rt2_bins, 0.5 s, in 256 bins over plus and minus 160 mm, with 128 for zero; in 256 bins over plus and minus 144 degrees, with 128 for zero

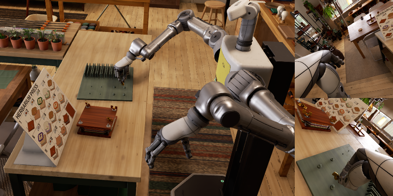R 603 -383 65, 0 0 -100, 91 42 0, 0, tips 17 42 134, 18 56 135, 7 47 69, -11 45 61. L 403 614 409, 0 0 -100, -97 -26 0, 104, tips 9 10 133, 25 -112 135, 6 -113 135, -11 -113 131. Base. Camera 507 1358 1107, -3 -83 -55, -100 0 6

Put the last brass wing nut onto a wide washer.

0 141 147 136 128 128 131 255 128 128 128 128 128 128 128 128 128 128 129 127 128 128 128 128 128 128 0 128 128 128 128 128 128 128 128 128 128 128 128 128 128 128
